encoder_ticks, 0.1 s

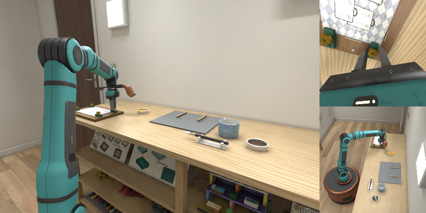R joints -51 11 95 0 75 95, 503 538 890, 0 0 -100, 70 72 -1, 33. Base. Camera 36 -621 1180, 58 78 -23, 80 -60 -2
1472,2168,3124,2048,2901,3127,33,0,0,2048

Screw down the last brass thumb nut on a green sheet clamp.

1472,2168,3124,2046,2902,2730,33,0,0,2048
